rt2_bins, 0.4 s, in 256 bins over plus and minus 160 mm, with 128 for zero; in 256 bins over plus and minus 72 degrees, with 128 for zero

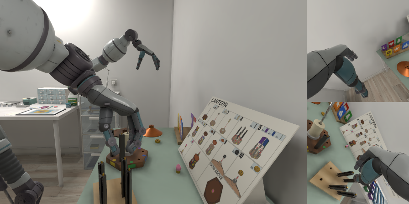R 608 -306 170, 13 -37 -92, 94 35 0, 17, tips 21 39 153, 33 77 155, 9 77 155. L 700 502 399, 0 0 -100, -100 0 0, 119, tips 21 14 152, 30 -130 154, 6 -130 154. Base. Camera 657 -726 371, 7 98 -18, 100 -7 2

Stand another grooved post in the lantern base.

0 128 128 123 128 128 129 217 128 128 128 128 128 128 128 128 128 128 128 128 128 128 128 0 128 128 128 128 128 128 128 128 128 128 128 128
